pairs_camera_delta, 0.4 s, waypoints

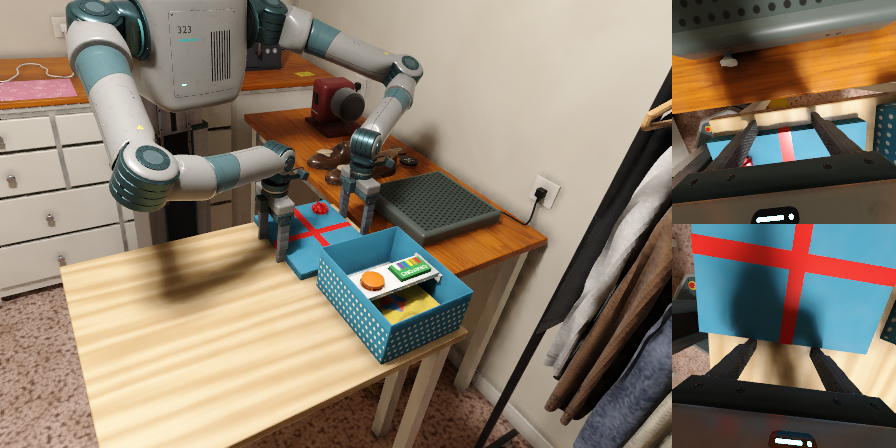R -171 58 1223, -13 82 55, 53 53 -66, 98. L 50 1 1353, -11 82 56, 53 52 -67, 99. Base. Camera 765, 12 -82 -56

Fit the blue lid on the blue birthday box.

R: position x=+6 y=-5 z=+0 rotation rx=+0.3 ry=+0.4 rz=-0.5 | L: position x=-5 y=-3 z=-5 rotation rx=-0.4 ry=-0.4 rz=+0.5 | base forward=+0 left=+0 turn_left=+0.0
